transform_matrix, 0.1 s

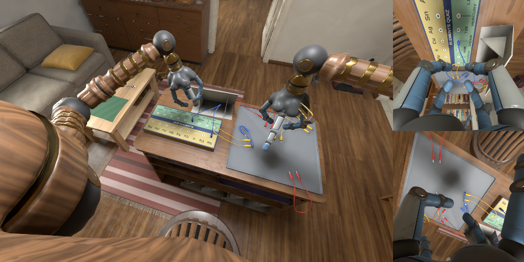R 591 -172 252, -8 -8 -99, 28 95 -10, 37, tips 0 -28 163, 146 0 157, 0 28 163, -145 0 159. L 644 225 222, 1 -36 -93, 71 66 -25, 49, tips 0 35 179, 34 0 179, 0 -34 179, -34 0 179. Base. Camera 105 23 814, 53 17 -83, 31 -95 0
right matrix: -0.956 0.283 -0.080 0.591 0.289 0.954 -0.082 -0.172 0.053 -0.102 -0.993 0.252; gripper: 0.037; thumb: 0.000 -0.028 0.163; index: 0.146 0.000 0.157; middle: 0.000 0.028 0.163; ring: -0.145 0.000 0.159
left matrix: -0.709 0.705 0.005 0.644 0.658 0.663 -0.356 0.225 -0.255 -0.249 -0.934 0.222; gripper: 0.049; thumb: 0.000 0.035 0.179; index: 0.034 0.000 0.179; middle: 0.000 -0.034 0.179; ring: -0.034 0.000 0.179
base: 0.000 0.000 0.000

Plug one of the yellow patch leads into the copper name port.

right matrix: -0.911 0.408 -0.060 0.594 0.411 0.910 -0.055 -0.137 0.032 -0.075 -0.997 0.216; gripper: 0.026; thumb: 0.000 -0.026 0.163; index: 0.146 0.000 0.158; middle: 0.000 0.017 0.163; ring: -0.146 0.000 0.157
left matrix: -0.711 0.703 -0.004 0.645 0.634 0.639 -0.436 0.201 -0.304 -0.312 -0.900 0.251; thumb: 0.000 0.034 0.178; index: 0.035 0.000 0.179; middle: 0.001 -0.034 0.179; ring: -0.035 0.000 0.179
